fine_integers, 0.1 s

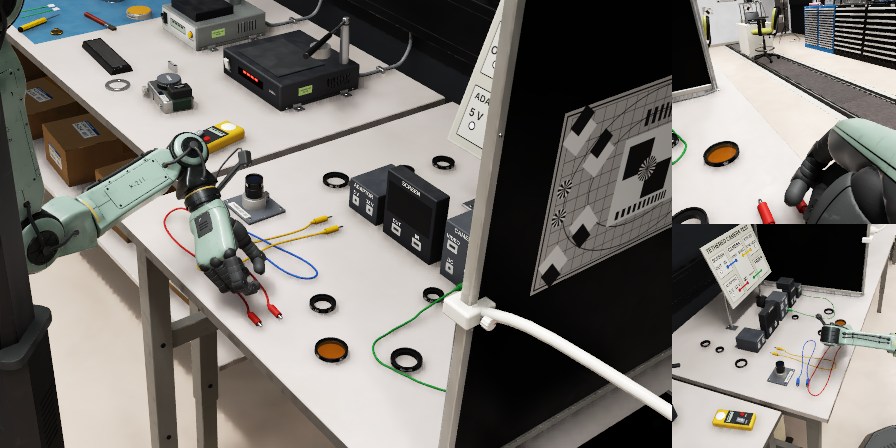R 281 -349 44, 2 -63 -78, -100 -3 0, 15, tips 22 32 128, 23 80 131, 8 52 90, -13 49 80. Base. Camera -1091 -648 1098, 83 10 -55, 15 -99 5
28109,-34920,4390,18650,-18033,6595,1510,2222,3217,12840,2291,8033,13079,816,5241,8958,-1345,4854,7952,0,0,0

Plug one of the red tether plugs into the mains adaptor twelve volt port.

26851,-36547,3086,18422,-19133,5705,1492,2228,3236,12927,2279,8085,13099,815,5250,8922,-1347,4867,7873,0,0,4
